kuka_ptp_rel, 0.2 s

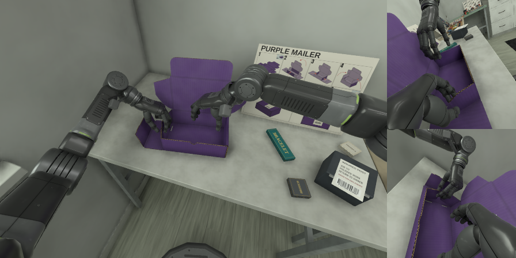R joints 90 32 -88 94 83 -51 3, 524 -16 122, 3 3 -100, 50 87 4, 80, tips 15 -1 124, 21 94 125, 4 94 125, -12 95 122, -27 95 107. L joints 58 23 -30 60 85 -96 -59, 542 159 56, -20 -16 -97, -12 98 -14, 16, tips 16 -33 124, 25 -64 126, 7 -63 125, -10 -42 57, -22 -41 53. Torso joints 258. Base. Head 3 44. Camera 111 5 545, 67 4 -75, 5 -100 0

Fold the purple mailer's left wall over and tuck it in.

R: PTP_REL {A1 -1.39, A2 -2.09, A3 -1.12, A4 -1.34, A5 -3.97, A6 0.92, A7 4.72}
R: GRIP(80.0)
L: PTP_REL {A1 2.56, A2 0.05, A3 0.40, A4 -0.75, A5 0.47, A6 -1.92, A7 1.12}
L: GRIP(27.3)
L: SET_index({index_x -0.4, index_y 0.9, index_z -0.5})
L: SET_middle({middle_x 0.0, middle_y 1.8, middle_z 0.1})
L: SET_ring({ring_x 0.1, ring_y 1.4, ring_z 4.5})
L: SET_little({little_x -0.2, little_y -0.8, little_z 2.0})
